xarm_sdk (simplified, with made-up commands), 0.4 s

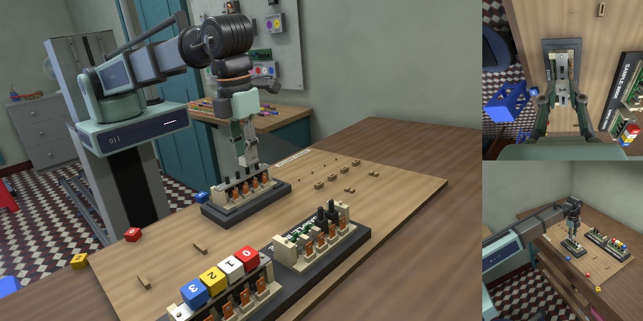R 718 31 116, 0 0 -100, 100 0 0, 23. Base. Camera 1196 -319 352, -76 53 -38, 62 77 -15
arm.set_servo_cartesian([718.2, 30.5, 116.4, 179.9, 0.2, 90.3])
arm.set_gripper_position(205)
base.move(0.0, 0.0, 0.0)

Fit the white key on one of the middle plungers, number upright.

arm.set_servo_cartesian([718.7, 30.3, 108.2, 179.9, 0.2, 89.8])
arm.set_gripper_position(114)
base.move(-0.1, 0.0, 0.0)
